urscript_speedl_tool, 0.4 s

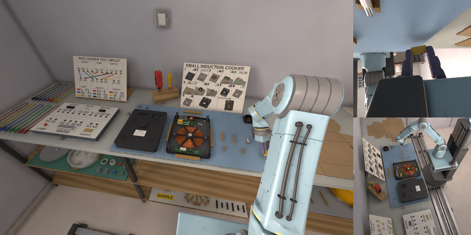R 417 553 378, 19 82 -54, 94 1 34, 27. Base. Camera 599, 0 67 74, 100 0 0

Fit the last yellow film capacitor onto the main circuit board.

speedl(in_tool([-0.006, 0.006, -0.006, 0.00, 1.25, 0.00]), a=5)
rq_move(255)
set_base([0.000, 0.000, 0.000])
